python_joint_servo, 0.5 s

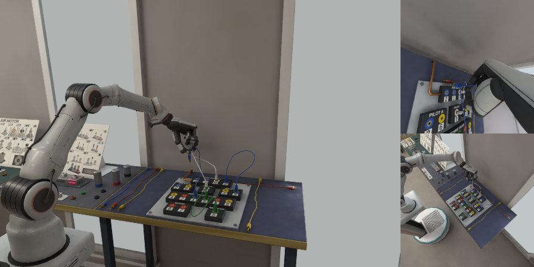R joints 10 37 72 149 -63 -124, 748 -267 1010, -27 -39 -88, 82 -57 0, 0, tips 20 58 155, 27 72 157, 9 64 89, -14 61 79, -31 60 72. Torso joints 500. Base. Camera -542 -717 1477, 92 28 -26, 29 -96 -2
arm.servo_j([0.166, 0.648, 1.254, 2.606, -1.101, -2.160])
arm.gripper.move(0.000)
arm.move_thumb(0.020, 0.058, 0.155)
arm.move_index(0.027, 0.072, 0.157)
arm.move_middle(0.009, 0.064, 0.089)
arm.move_ring(-0.014, 0.061, 0.079)
arm.move_little(-0.031, 0.060, 0.072)
torso.move(0.500)
base.move(0.000, 0.000, 0.000)

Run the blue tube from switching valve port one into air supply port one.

arm.servo_j([0.283, 0.752, 0.977, 2.665, -1.157, -2.433])
arm.move_thumb(0.027, 0.076, 0.145)
arm.move_index(0.031, 0.057, 0.147)
arm.move_ring(-0.015, 0.061, 0.079)
arm.move_little(-0.030, 0.059, 0.072)
